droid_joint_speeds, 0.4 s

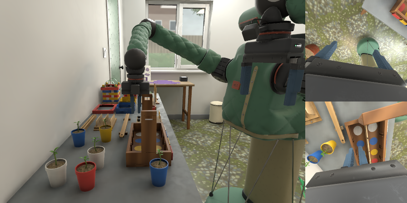R joints 122 25 -121 109 -67 67 -3, 694 -4 137, 0 -1 -100, -97 26 0, 15. L joints 110 82 -82 135 -68 107 -123, 472 397 270, 0 0 -100, 0 -100 0, 110. Torso joints 530. Base. Camera 850 718 351, -29 -93 -23, -95 30 1

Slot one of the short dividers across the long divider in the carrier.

[-0.01, 0.30, -0.12, -0.06, -0.08, 0.05, -0.33, 0.86, 0.00, 0.00, 0.00, 0.00, 0.00, 0.00, 0.00, 0.00, -0.002, 0.000, 0.000, 0.000]
